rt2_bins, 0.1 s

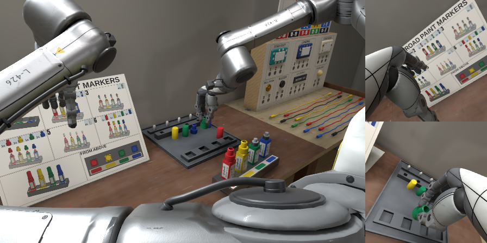R 629 -195 145, 3 0 -100, 98 -17 3, 9, tips 17 38 134, 26 63 135, 6 63 135, -11 47 60. L 635 228 274, 0 0 -100, -100 0 0, 104, tips 9 10 133, 25 -112 135, 7 -113 135, -11 -113 131. Base. Camera 41 371 530, 70 -56 -44, -61 -79 3

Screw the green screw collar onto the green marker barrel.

0 112 121 133 128 127 137 255 128 128 128 128 128 128 128 128 128 128 128 128 128 128 128 128 128 128 0 128 128 128 128 128 128 128 128 128 128 128 128 128 128 128
